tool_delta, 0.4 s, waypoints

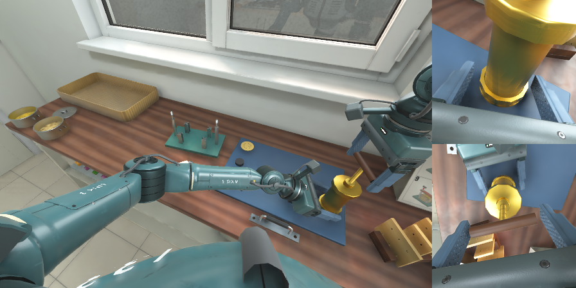R 329 324 251, -1 100 0, 10 0 99, 91. L 324 485 252, 90 42 -9, -10 0 -99, 77. Base. Camera 514, 0 70 71, 100 0 0

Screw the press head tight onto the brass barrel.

R500500460500500500500 L496498468500500501500 B500500500
